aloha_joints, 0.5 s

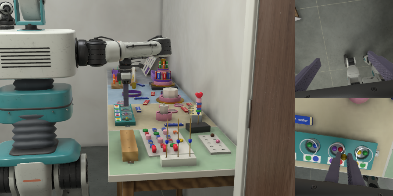R joints 93 68 -103 100 -91 80 -57, 444 -381 90, -1 0 -100, -100 1 1, 17. L joints 120 42 -95 106 -65 98 -115, 406 172 312, 0 0 -100, 0 -100 0, 128. Torso joints 377. Base. Camera -1308 -262 556, 96 -13 -24, -13 -99 0
[2.086, 0.727, -1.662, 1.846, -1.131, 1.708, -2.007, 1.00, 1.621, 1.183, -1.801, 1.747, -1.584, 1.392, -0.993, 0.13, 0.377, 0.000, 0.000, 0.000]

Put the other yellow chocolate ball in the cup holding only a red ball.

[2.081, 0.723, -1.664, 1.836, -1.134, 1.708, -2.014, 1.00, 1.618, 1.176, -1.802, 1.734, -1.581, 1.391, -1.008, 0.11, 0.377, 0.025, 0.000, -0.002]
